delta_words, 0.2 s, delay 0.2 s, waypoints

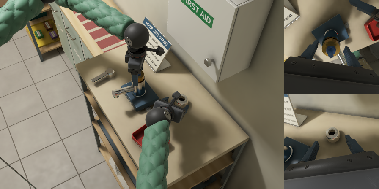R 124 1029 745, 39 56 73, 88 0 -47, 79. L -29 949 831, 0 100 0, -22 0 -98, 76. Base. Camera 1090, -1 79 61, 100 1 0

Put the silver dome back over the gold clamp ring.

R right 0 tipaway 0 L up 1 ccw 51 B500500500
